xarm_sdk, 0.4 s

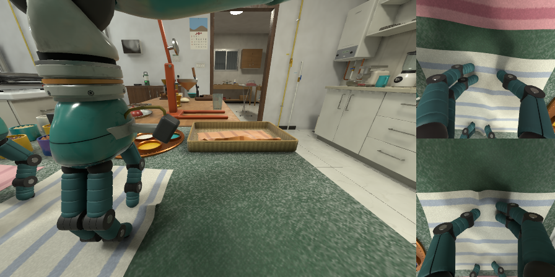R 332 113 17, 0 0 -100, -100 -1 0, 26, tips 0 -18 145, 12 25 147, -12 25 147. L 336 293 17, 0 -1 -100, 100 -1 0, 35, tips 0 28 145, 12 -27 146, -12 -20 147. Base. Head 0 22. Camera 189 -1 179, 93 0 -37, 0 -100 0
right.set_servo_cartesian([332.0, 113.1, 17.5, 179.9, 0.1, -89.5])
right.set_gripper_position(175)
right.move_thumb(0.0, -18.0, 145.3)
right.move_index(11.5, 25.3, 147.0)
right.move_middle(-11.5, 24.9, 147.1)
left.set_servo_cartesian([336.1, 293.4, 17.2, -179.7, 0.6, 89.7])
left.set_gripper_position(234)
left.move_thumb(0.0, 28.2, 145.4)
left.move_index(11.5, -26.9, 146.5)
left.move_middle(-11.5, -20.3, 146.9)
base.move(0.0, 0.0, 0.0)
head.move(-0.1, 22.0)

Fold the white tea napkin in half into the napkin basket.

right.set_servo_cartesian([335.7, 113.0, 14.0, 180.5, 0.0, -89.7])
right.set_gripper_position(129)
right.move_thumb(0.0, -11.3, 145.3)
right.move_index(11.5, 24.6, 146.8)
right.move_middle(-11.5, 24.1, 146.9)
left.set_servo_cartesian([337.8, 293.5, 13.8, -180.0, 0.8, 89.8])
left.set_gripper_position(0)
left.move_thumb(0.0, -8.4, 129.4)
left.move_index(11.5, 1.6, 136.8)
left.move_middle(-11.5, 8.1, 135.1)
head.move(0.0, 21.9)
